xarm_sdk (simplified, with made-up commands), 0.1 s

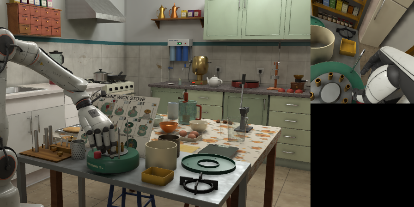R 400 -275 90, 13 -13 -98, -74 -67 -1, 30, tips 24 31 177, 21 103 178, 9 62 105, -14 57 94, -30 55 85. Base. Camera -844 -562 483, 99 8 -15, 8 -100 1
arm.set_servo_cartesian([400.0, -275.5, 90.1, -179.5, -10.5, -47.7])
arm.set_gripper_position(185)
arm.move_thumb(24.0, 31.3, 176.6)
arm.move_index(21.3, 102.7, 177.8)
arm.move_middle(8.9, 61.7, 105.3)
arm.move_ring(-13.9, 57.1, 93.6)
arm.move_little(-30.0, 55.4, 84.7)
base.move(0.0, 0.0, 0.0)

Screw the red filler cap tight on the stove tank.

arm.set_servo_cartesian([411.1, -270.9, 89.5, -179.9, -9.5, -45.1])
arm.set_gripper_position(157)
arm.move_thumb(22.9, 35.1, 176.3)
arm.move_index(21.0, 101.6, 177.7)
arm.move_middle(8.8, 61.9, 105.7)
arm.move_ring(-14.0, 57.1, 93.6)
arm.move_little(-30.4, 55.3, 85.0)
base.move(-0.1, 0.1, 0.0)
